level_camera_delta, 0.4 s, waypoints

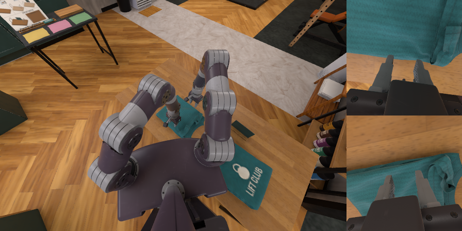R 160 775 499, 1 100 0, 72 0 -69, 41. L 0 775 335, 0 100 -1, 72 0 -69, 40. Base. Camera 862, 0 89 45, 100 0 0

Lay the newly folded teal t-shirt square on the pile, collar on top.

R438504562501500500500 L436505559500501501503 B500500500
